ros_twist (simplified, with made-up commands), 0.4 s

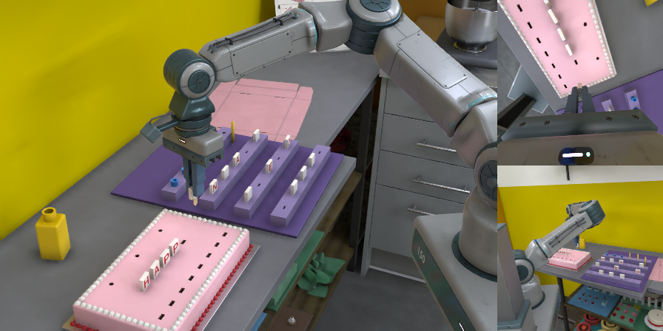R 563 -205 146, 0 0 -100, 65 -76 0, 7. Base. Camera 599 847 804, -11 -86 -50, -99 13 0

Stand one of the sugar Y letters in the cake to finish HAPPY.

twist: {linear: {x: 0.056, y: 0.071, z: -0.013}, angular: {x: 0.00, y: 0.01, z: 0.69}}
gripper: {position: 0.005}
cmd_vel: {linear: {x: 0.000, y: 0.000}, angular: {z: 0.000}}
